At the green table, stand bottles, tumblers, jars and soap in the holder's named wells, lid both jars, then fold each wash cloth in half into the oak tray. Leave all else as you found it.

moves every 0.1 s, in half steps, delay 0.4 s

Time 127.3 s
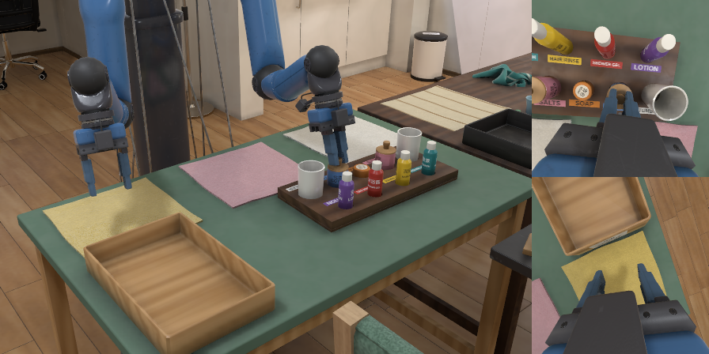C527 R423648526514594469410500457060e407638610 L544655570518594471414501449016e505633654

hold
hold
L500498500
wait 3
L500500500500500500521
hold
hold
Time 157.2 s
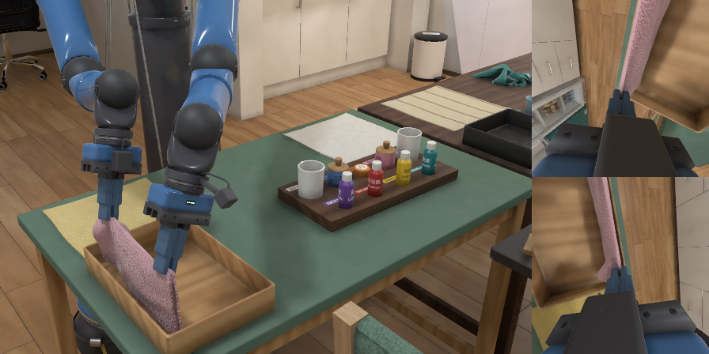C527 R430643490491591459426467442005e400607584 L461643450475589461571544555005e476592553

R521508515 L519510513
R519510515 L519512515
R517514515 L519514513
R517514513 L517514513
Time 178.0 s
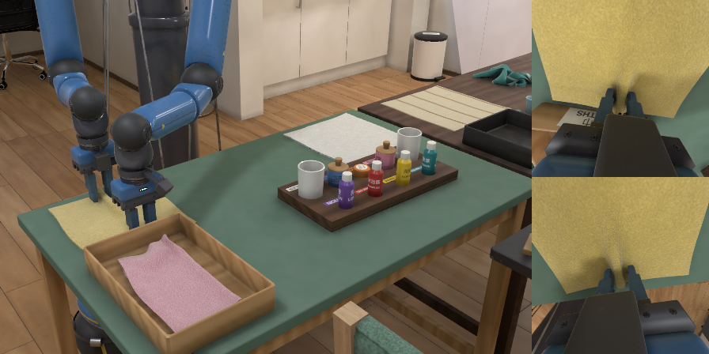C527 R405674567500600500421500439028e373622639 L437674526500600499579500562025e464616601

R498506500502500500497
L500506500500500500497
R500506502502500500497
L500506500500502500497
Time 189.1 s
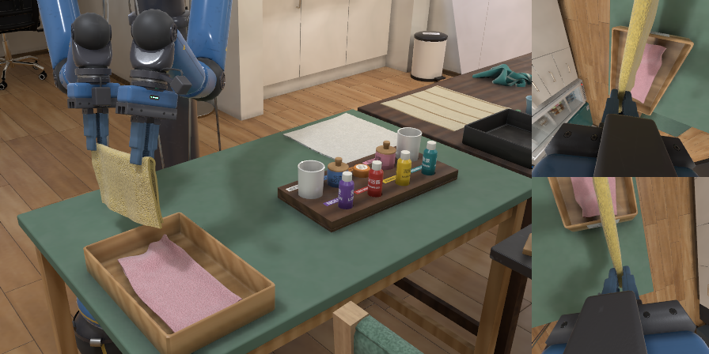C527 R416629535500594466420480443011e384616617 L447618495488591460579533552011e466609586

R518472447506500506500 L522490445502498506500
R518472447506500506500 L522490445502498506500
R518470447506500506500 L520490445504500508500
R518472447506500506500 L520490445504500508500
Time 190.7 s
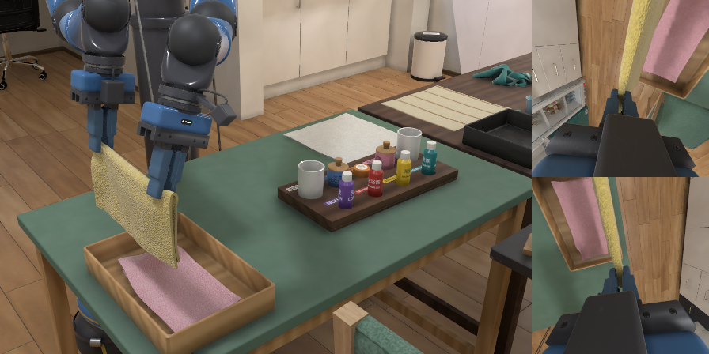C527 R431609493488597481423479440011e404573574 L462610452476591466573540556011e476570551

hold
R500498500
hold
hold
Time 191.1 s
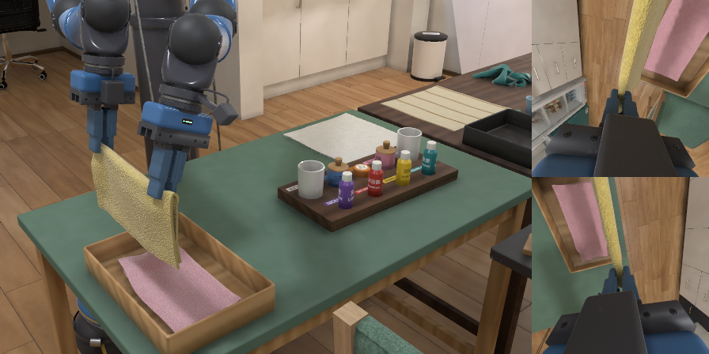C527 R431609492489597481422479440011e404571573 L462610451476591465572541556011e476568550

hold
hold
hold
hold
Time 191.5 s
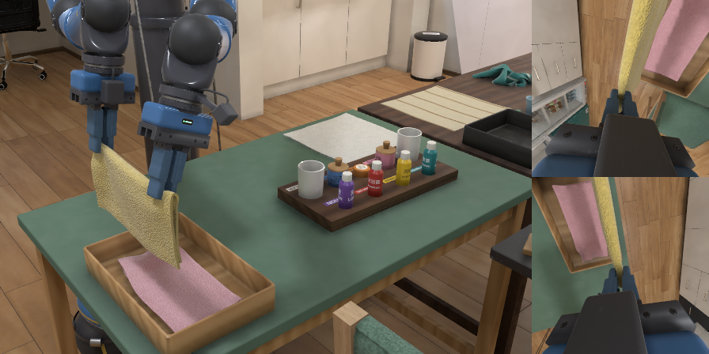C527 R431609492489597481422479440011e404571573 L462610451476591465572541556011e476569550

hold
R500506502 L500504500
R500518502e500518500 L500518500e500516498
R500532500e500534500 L500532502e500532498
R500544500e500542500 L500544500e500540500
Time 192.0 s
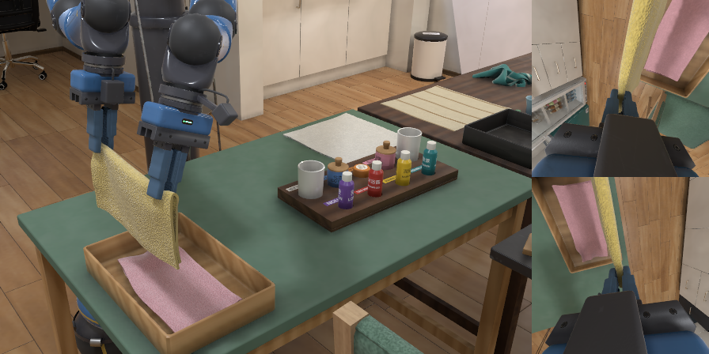C527 R431609492489597481422479440011e404571573 L462610451476591465572541556011e476569550

R500546500e498542500 L500546498e500540500
R500546500e498542500 L500546500e500540500
R500540502e500540500 L500540502e502540500
R498536502e500538500 L500536502e502538500
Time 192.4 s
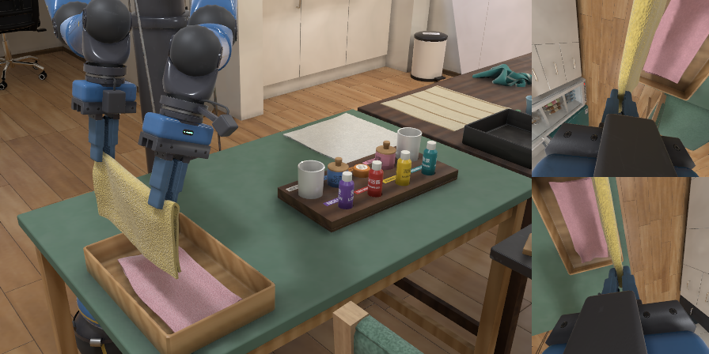C527 R431615492489597481422479440011e404575573 L462615451476591465572541556011e476572550

R500532502e500536498 L500532502e500536500
R500534500e500536498 L500534502e500536498
R500534500e500536498 L500534500e500536498
R500536500e500538500 L500538500e500536498
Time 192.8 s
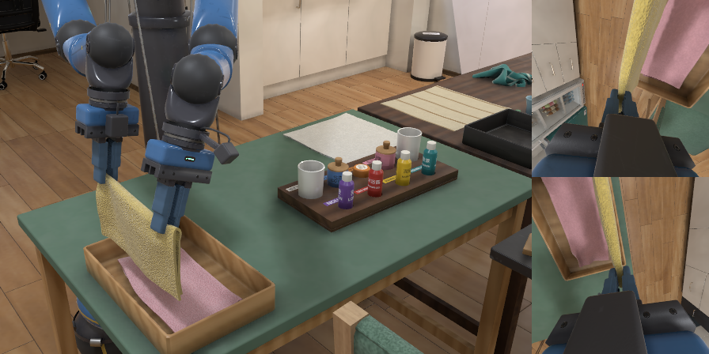C527 R431625492489597481422479440011e404584573 L462625451476591465572541556011e476581550

R500536500e500538500 L500536500e500536500
R500534502e500538500 L500534502e500536500
R500526502e500534498 L500526502e500534498
R500512502e500524498 Le502524498
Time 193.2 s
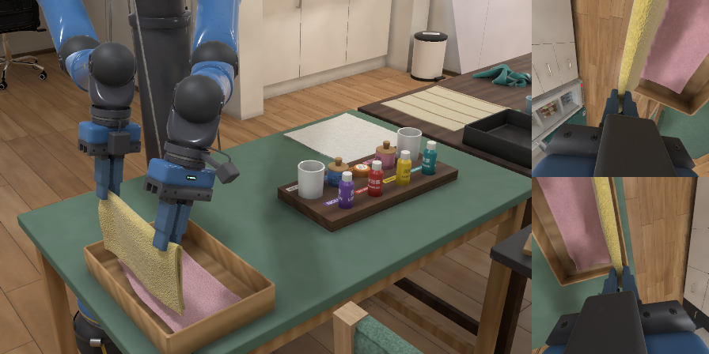C527 R431633492489597481422479440011e404592573 L462633451476591465572541556011e476589550

L500502500
R500498500 L500498500500500500500
hold
hold
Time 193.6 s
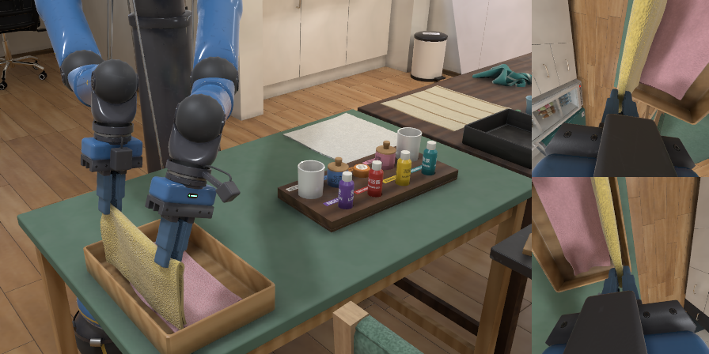C527 R431640492489597481422479440011e404600573 L462640451476591465572541556011e476598550

hold
hold
hold
hold
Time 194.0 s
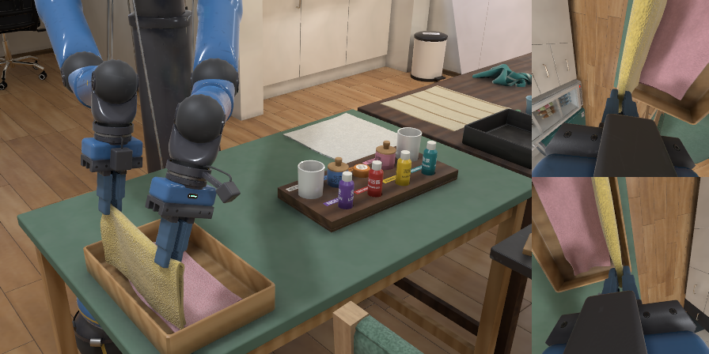C527 R431639492489597481422479440011e404601573 L462640451476591465572541556011e476598550

hold
R498504500 L498504500
R496508498 L498508498
R496514498 L498512498
R500516502 L500514500
R508514508 L506514508
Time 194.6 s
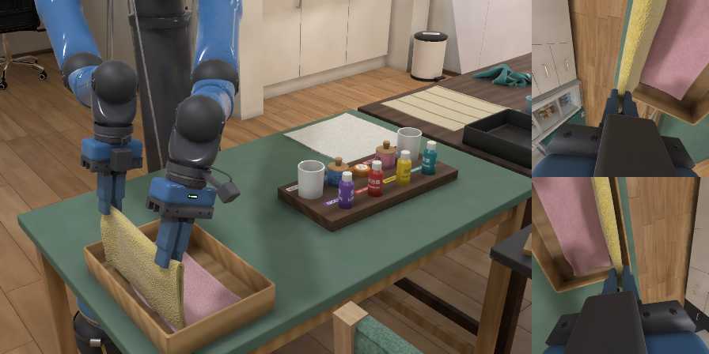C527 R431640492489597481422479440011e404601573 L462640451476591465572541556011e476598550

R517508513 L515510513
R519508515 L521508515
R519508515 L521508515
R519508515 L519508515
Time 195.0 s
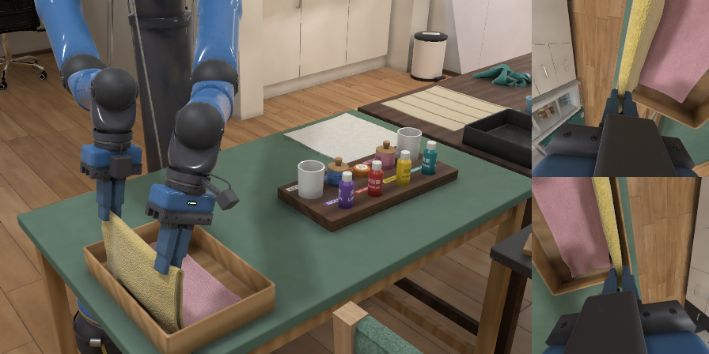C527 R430643491489597481422479440011e404602573 L462643450476591466572540556011e476599550

R519508515 L519508515
R519508515 L519510515
R519508515 L519508513
R519508515 L519508515
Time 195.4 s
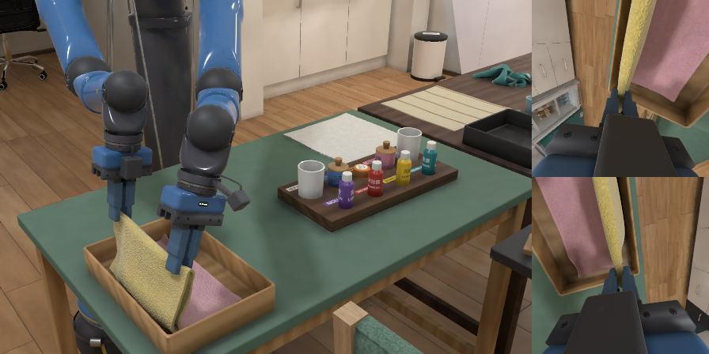C527 R435645495489597481422479440011e405604575 L466645454476591465572541556011e478604553

R519510515 L519508515
R517510515 L519510513
R517510515 L517512513
R517510513 L517512515
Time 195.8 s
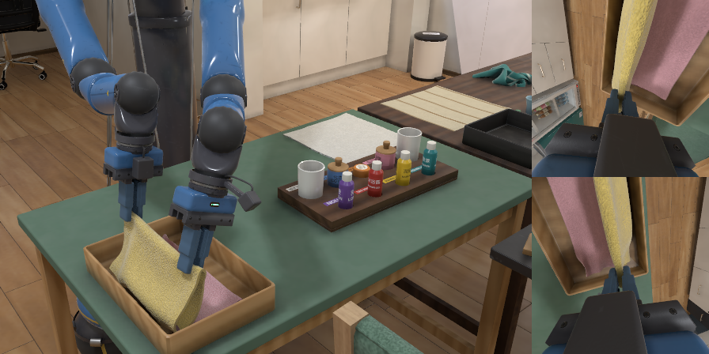C527 R439647498489597481422479440011e407605577 L471647457476591465572541556011e480608555

R517512513 L519512515
R517514513 L517512513
R515516513 L515514511
R515516513 L515518511
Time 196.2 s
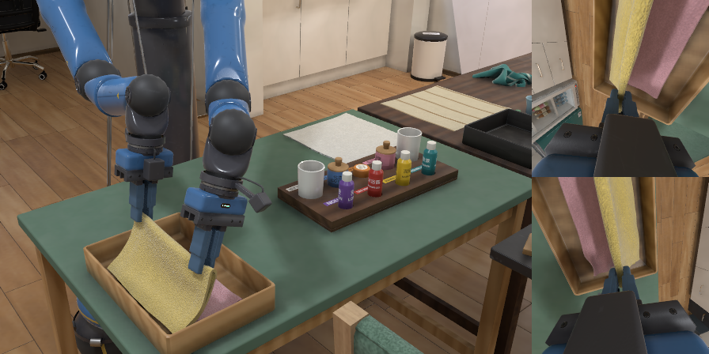C527 R443649501489597481422479440011e409607580 L474650460476591465572541556011e482612558

R515516511 L512518509
R512518509 L512518509
R510520510 L512518509
R510520510 L510520510
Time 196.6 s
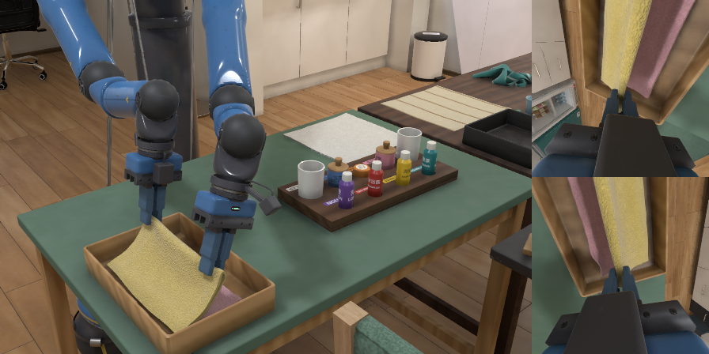C527 R447653504488597481422479440011e411608581 L478653463476591465572540556011e483616561

R510520510 L510522510
R508522508 L510522508
R508522508 L508522506
R508522508 L506522506
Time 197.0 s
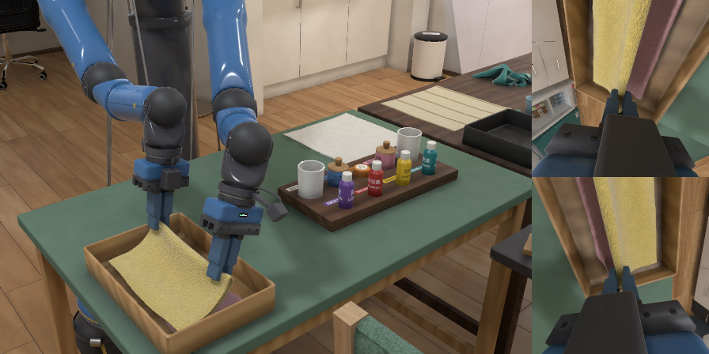C527 R449657506489597481422479440011e412610583 L481657465476591465572540556011e485618563

R506520506 L506520506
R504516504 L506516504
R504510502 L504510504
R502504502 L502504502
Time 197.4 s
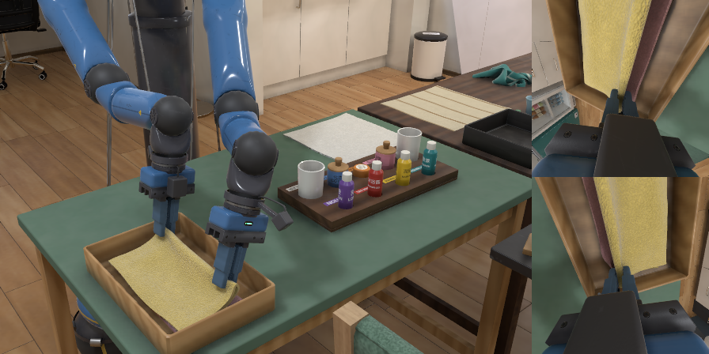C527 R452662508488597481422479440011e413611584 L483662466476591466572540556011e486621565

R500500502
hold
hold
R500500500500500500508 L500500500500500500509
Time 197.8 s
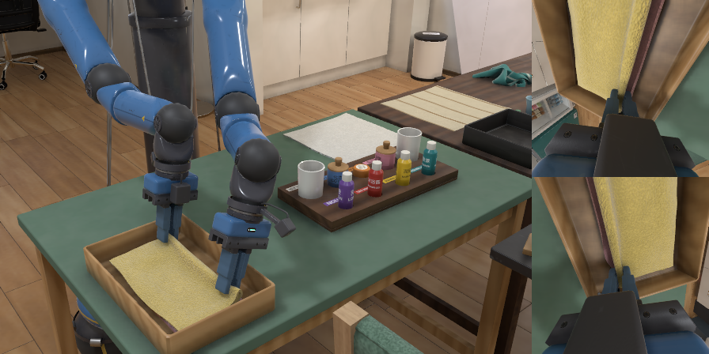C527 R453665508488597481422479440011e413611585 L484666467476591465572541556011e486622566

hold
R500498500
hold
hold
hold
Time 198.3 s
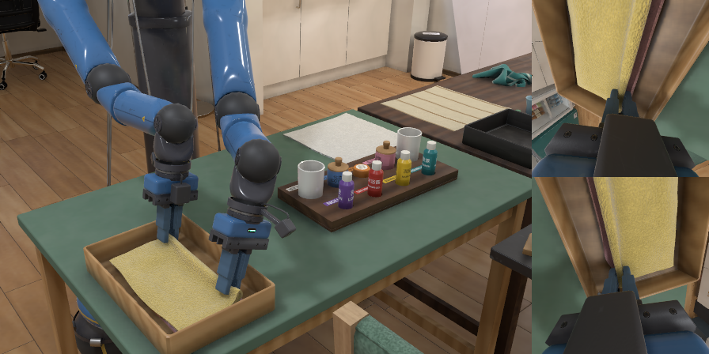C527 R452665508489597481422479440011e413611585 L484666467476591465572540556011e486622566

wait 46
R502494502 L502492502
R504488504 L504488504
R504482506 L504484506
R506480506 L506480506
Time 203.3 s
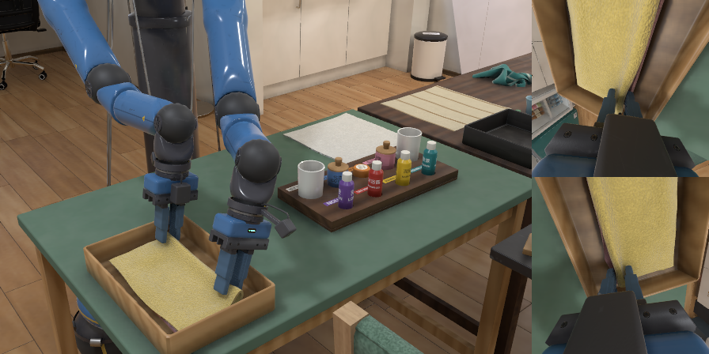C527 R453665508489597481422479440019e413611585 L484666467476591465572540556020e486622566

R506478506 L506476506
R506476506 L506474506
R506474506 L506472506
R506470506 L506472506
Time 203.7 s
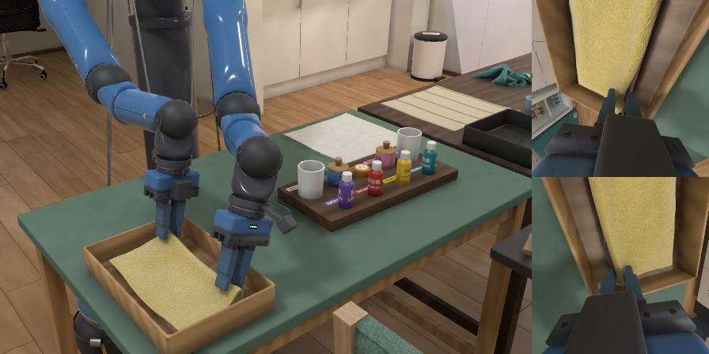C527 R453663509489597481422479440019e413611585 L485664468476591465572541556020e486622566

R504476506 L506476506
R504484504 L504484504
L502492502
R500498500
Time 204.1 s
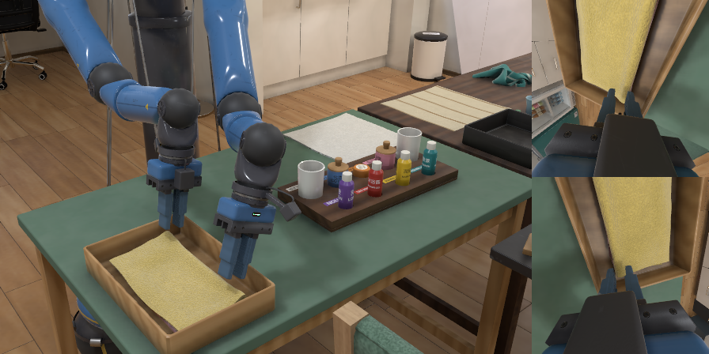C527 R455658510489597481422479440019e414610585 L486658469476591465572541556020e487622566

hold
hold
R500496500 L500496500
R500486500e500486498 L500486500e500486500
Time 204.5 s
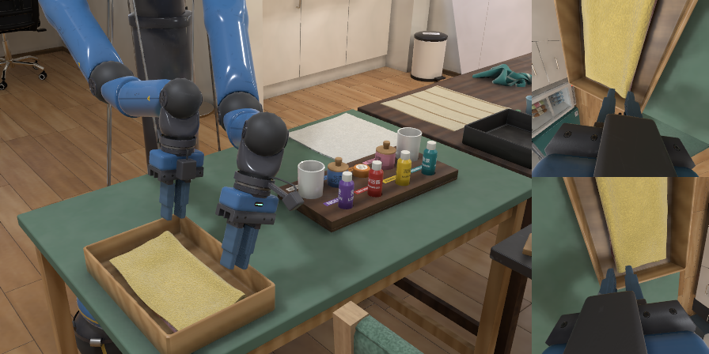C527 R456654511489597481422479440019e415610585 L487655470476591465572541556020e488622566

R500470500e500472500 L500470500e500472500
R500458502e500462500 L500458500e500462500
R500450502e500458498 L498448502e500458498
R500450500e500458498 L498450502e500458498
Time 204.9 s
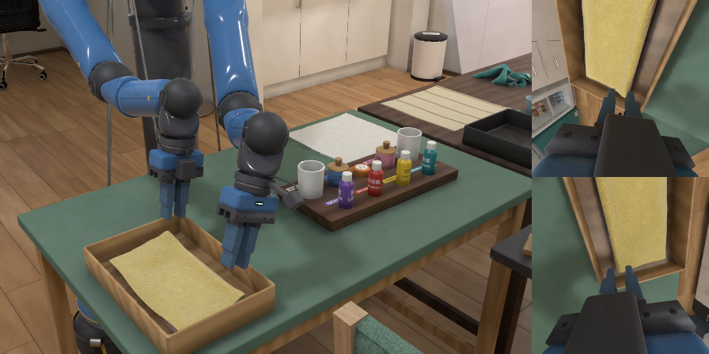C527 R456654511488597481422479440019e415610585 L487654470476591466572540556020e488622566

R500456500e500460498 L500458500e500460500
R500462500e500462500 L500464500e500460500
R500462500e500460500 L500462500e500460500
R500460502e500460500 L500460502e500460500
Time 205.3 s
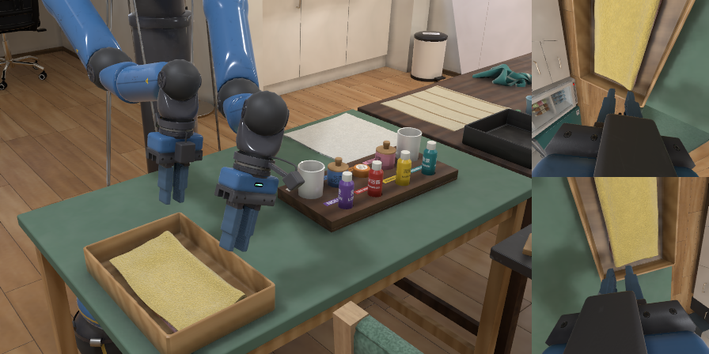C527 R456644511489597481422479440019e415602585 L487644470476591465572541556020e488614566

R500458502e500460500 L500460502e500460500
R500458500e500460500 L500460502e500460500
R500462500e500460500 L500460500e500460500
R498468500e498462500 L500466500e500462502
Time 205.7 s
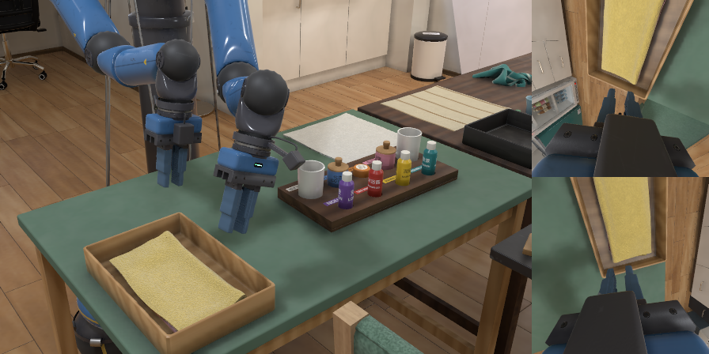C527 R456635511489597481422479440019e415593585 L487635470476591465572540556020e488605566

R498478500e498468502 L500478500e500468502
R500490500
hold
L500498500
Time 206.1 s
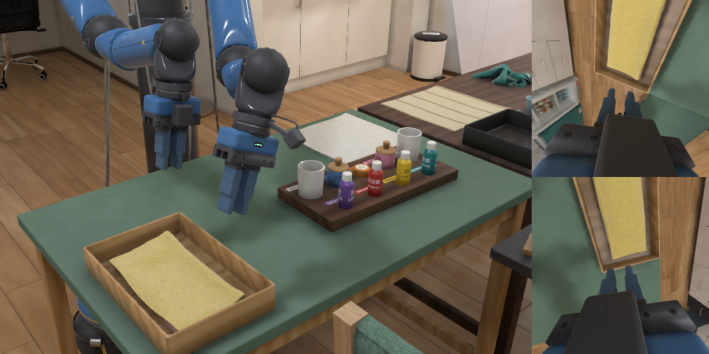C527 R456626511489597481422479440019e415584585 L487626470476591465572541556020e488596566

hold
hold
hold
B500500505
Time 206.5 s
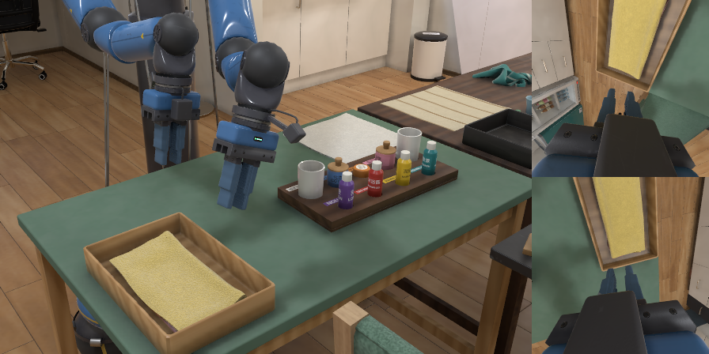C527 R456624511489597481422479440019e415580585 L487625470476591466572540556020e488592566

B500500513
B500500522
B500500531
B500500539
B500500546
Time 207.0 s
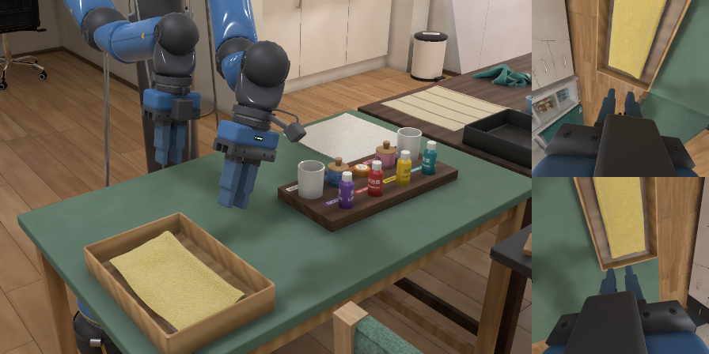C527 R456624511489597481423479440019e416580585 L488625470476591465572540556020e488592566

B500500554
B500500560
B500500565
B500500570
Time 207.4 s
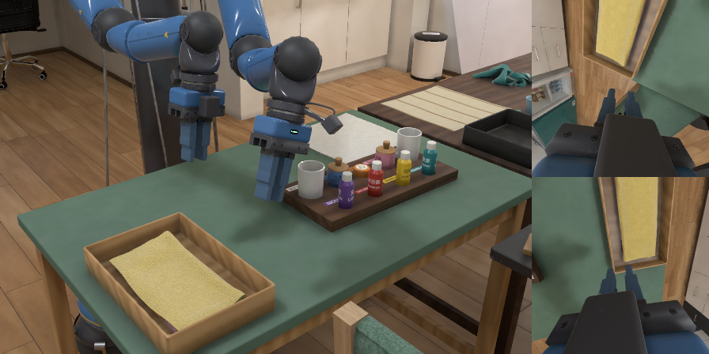C527 R470624514491597480429479433019e422580585 L505625477480591463566540563020e497592573

B500500575
B500500577
B500500579
B500500580
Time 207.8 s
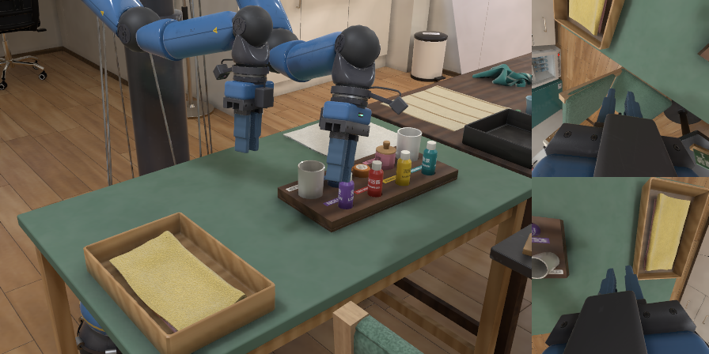C527 R496624525494597478442479421019e436580585 L537625494486591460554540574020e511592587

B500500580
B500500578
B500500576
B500500573
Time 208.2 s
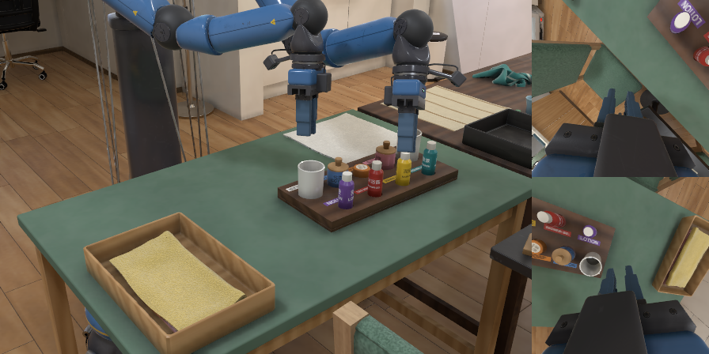C527 R526624546500597478462479410019e454580590 L574625526496591458535540585020e526592610

B500500569
B500500564
B500500559
B500500552
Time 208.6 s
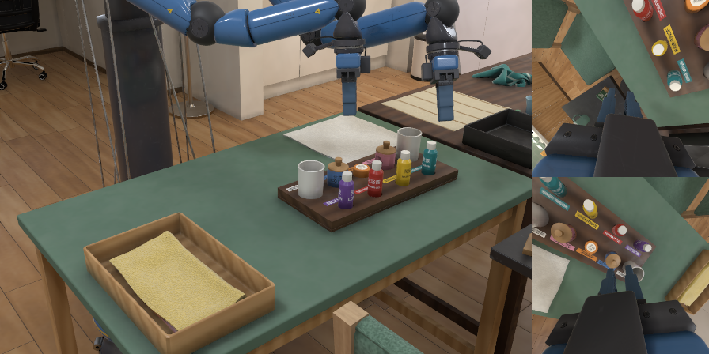C527 R551624574505597478485479403019e470580599 L602625566506591458513541590020e535592636

B500500545
B500500537
B500500529
B500500520
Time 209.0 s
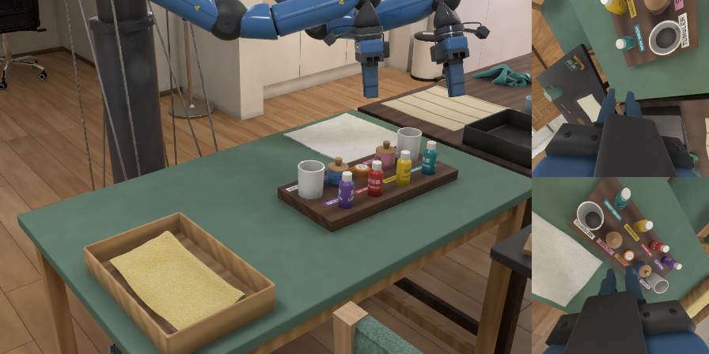C527 R565624601509597480505479402019e481580610 L617625603515591460495541591020e538592658

B500500512
hold
hold
hold
